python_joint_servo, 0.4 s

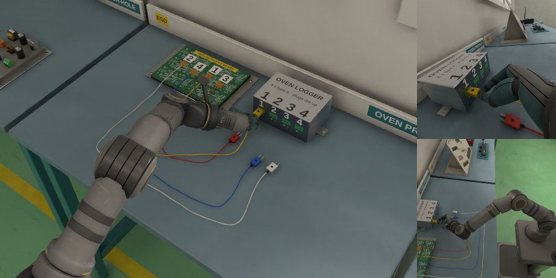R joints 4 52 30 78 78 -62 1, 690 33 42, 81 3 -58, 3 -100 0, 0, tips 12 36 102, 14 43 104, 5 37 57. Torso joints 473. Base. Camera -32 -485 965, 49 45 -75, 64 -77 -5
arm.servo_j([0.072, 0.908, 0.527, 1.366, 1.366, -1.079, 0.013])
arm.gripper.move(0.000)
arm.move_thumb(0.012, 0.036, 0.102)
arm.move_index(0.014, 0.043, 0.104)
arm.move_middle(0.005, 0.037, 0.057)
torso.move(0.473)
base.move(0.000, 0.000, 0.000)

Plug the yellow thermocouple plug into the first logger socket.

arm.servo_j([0.060, 0.941, 0.524, 1.309, 1.360, -1.070, -0.003])
arm.move_thumb(0.015, 0.049, 0.097)
arm.move_index(0.016, 0.030, 0.098)
arm.move_middle(0.005, 0.037, 0.054)
